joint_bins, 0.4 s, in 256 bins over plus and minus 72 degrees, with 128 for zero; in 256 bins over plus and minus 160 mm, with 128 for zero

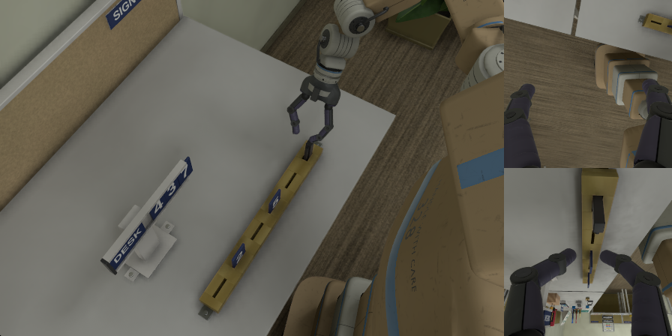R joints 91 77 -125 104 -37 16 -48, 318 -368 127, 13 49 -86, -96 27 1, 28, tips 0 -22 146, 0 22 146. L joints -24 146 47 103 -82 49 -127, 342 325 467, 0 0 -100, 0 -100 0, 126, tips 0 75 146, 0 -74 147. Torso joints 561. Base. Camera 249 274 1127, 14 -45 -88, -96 -28 -1

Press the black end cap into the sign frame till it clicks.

104 122 133 118 145 126 122 57 128 128 128 128 128 128 128 128 128 128 128 128 127 255 128 128 128 128 128 128 127 128 128 128
